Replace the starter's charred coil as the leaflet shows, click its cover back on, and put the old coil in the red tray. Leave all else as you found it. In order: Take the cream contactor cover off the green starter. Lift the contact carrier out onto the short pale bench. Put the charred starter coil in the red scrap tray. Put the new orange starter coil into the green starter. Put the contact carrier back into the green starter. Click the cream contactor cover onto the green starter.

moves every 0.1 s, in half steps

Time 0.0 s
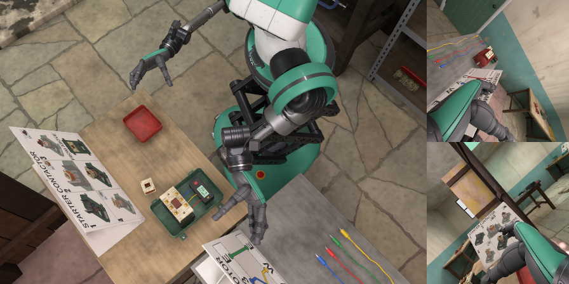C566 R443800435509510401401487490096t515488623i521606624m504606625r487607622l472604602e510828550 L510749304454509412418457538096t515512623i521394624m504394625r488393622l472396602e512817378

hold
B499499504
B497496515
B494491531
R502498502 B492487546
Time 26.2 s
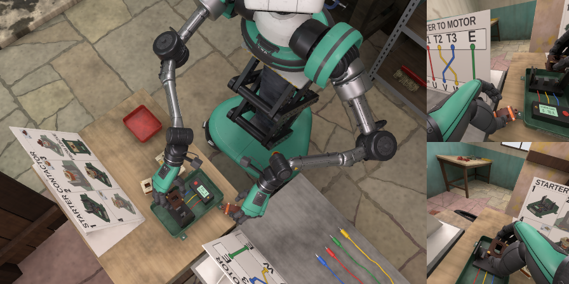C566 R465818343525591469423500436035t516523624i521573625m504573625r487572622l473570609e461786458 L513831339456589512525500597035t515478624i523428625m506428625r490460566l479461559e621806382

R473472567t499518495
R467498583t499521495i500488498e442524573
R464514596500498498500t500523493i499487497m501494498
R461516604t501528491i499484496m501493498r501496499
R458518608502498498500t501529491m501492498
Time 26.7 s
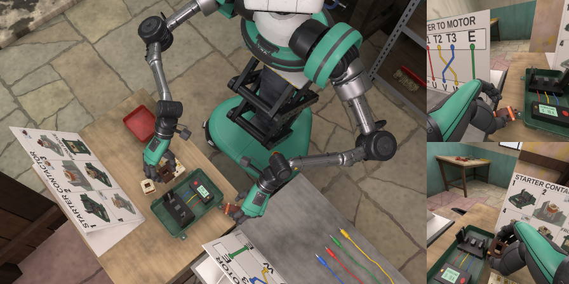C566 R456818365526591468423499436035t515523624i521572625m504573625r488572621l473570609e446790477 L512831339456589512525500597035t515478624i523428625m506428625r490460566l479461559e621806382

R458518608t502531490i500482496m500491498l500498500
R458518608
R460520608
R460520608t501528491i499483496
R458518608t501526492i499485496m500492498
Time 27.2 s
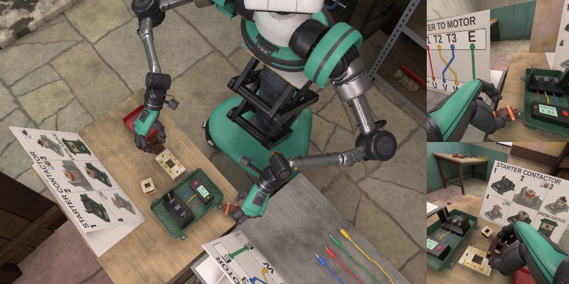C566 R446822392526591469423499436034t515523624i521572626m504572625r488572621l473569609e438792504 L512831340456589512525500597035t515478624i523428625m506428625r490460566l479461559e621806382

R458518608t501524493i500486497m500493498r500497499
R458518608502498498500t500523494i500487497
R461518604t500522494
R464518596t500521494
R470526579500498500500i500488497m501494498r500498500
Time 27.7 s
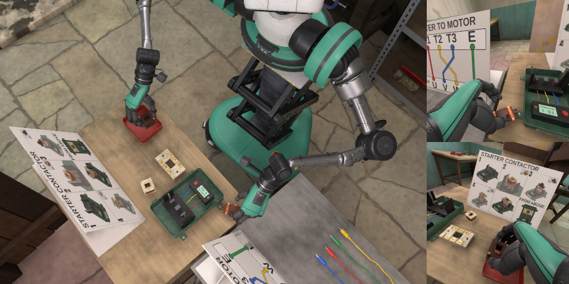C566 R436827417526591469424500435035t515523624i521572626m503572625r488572621l473568609e439786532 L512831340456589511525500597035t515478624i523428625m506428625r490460566l479461559e621806382

R476534559
R488540535t501523493i500487497m501493498r500497500
R496536516t501525493i500486497
R499524504t502527492i499485496m500492498r500496499
hold
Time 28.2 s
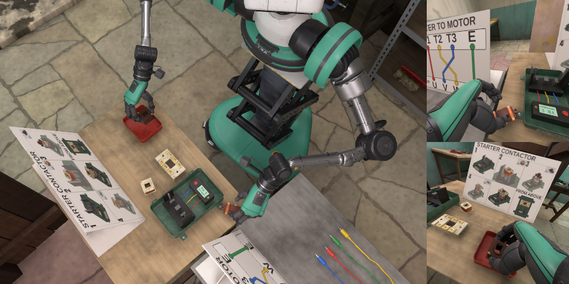C566 R434835424526591469424500435035t515523624i521572625m504573625r488573622l473568609e442784540 L513831340456589511525500597035t515478624i523428625m506428625r490460566l479461559e621806382

R500500500
hold
hold
R495500493500498500500
R491500489500496500500
R490504487500496502500
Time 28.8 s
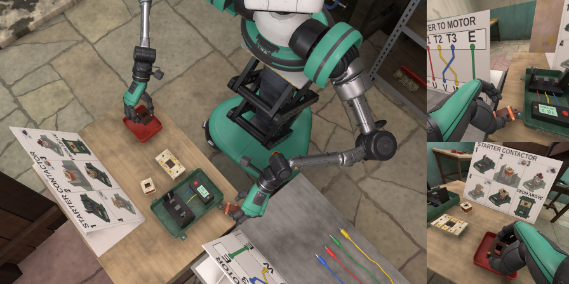C566 R433835423527591470425500434035t515523624i520572625m504572625r487572621l473568609e441785539 L513831340456589511525500597035t515478624i523428625m506428625r490460566l479461559e621806382

R489510489500496502500
R495520491
R498528498
R500534500
R500536502
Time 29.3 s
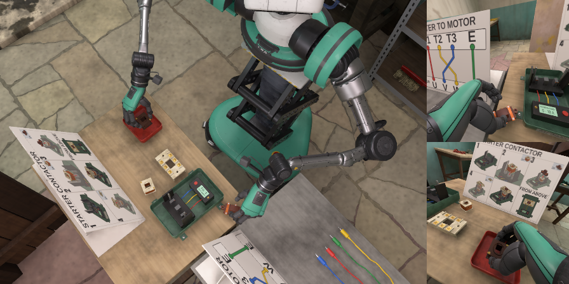C566 R431841421527592470426499432035t515523624i520572625m504572625r487572621l473568609e441787537 L513831340456589511525500597035t515478624i523428625m506428625r490460566l479461559e621806382

R500530500
R500522500t501520495i500489498m500494499r500498500
Rt500507499i500496500m500498500r500499500
Rt500499500i500501500m500501500r500501500l500501500
Rt500499500i500501500m500501500r500501500l500502500
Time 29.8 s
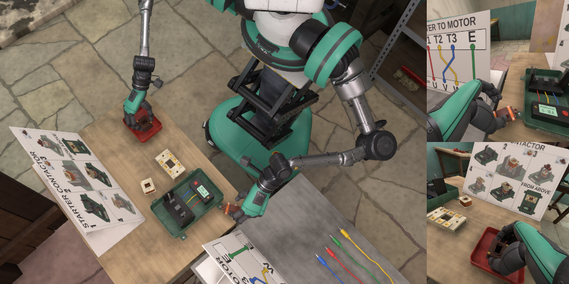C566 R431845421527592470427499432037t515522624i521573626m504573625r487573622l473569609e441789537 L513831340456589511525500597035t515478624i523428625m506428625r490460566l479461559e621806382

Rt500498500i500502500m500502500r500502500l500503500
Rt500498500i500502500m500502500r500503500l500503500
Rt500495500i500505500m500505500r500505500l500506500
Ri500503500m500503500r500503500l500508500
Rt500497500i500501500m500501500l500507500
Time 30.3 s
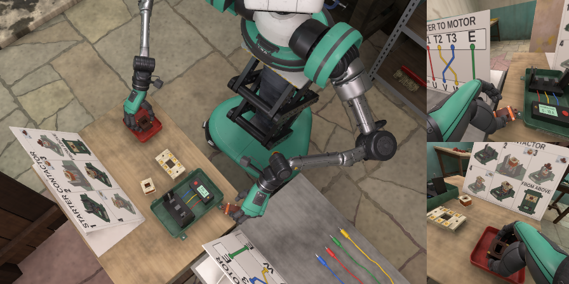C566 R431846421527592470426499432045t515518624i521577626m504577625r487577622l473574609e441789537 L513831340456589511525500597035t515478624i523428625m506428625r490460566l479461559e621806382

R500500500
R500498500
R502484500
R502466500t500498500
R500446500t500499500
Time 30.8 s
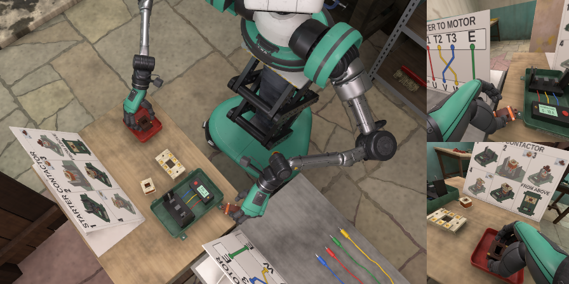C566 R431843421527592470426499432046t515516624i521577626m504577625r487578622l473580609e441788537 L512831340456589511525500597035t515478624i523428625m506428625r490460566l479461559e621806382

R501438496
R502442482502502500500
R504458466504506502500t500498500i500503500m500503500r500503500l500503500
R507478446504508502500t500497500i500504500m500504500r500504500l500504500
R507492430504512502500t500497500
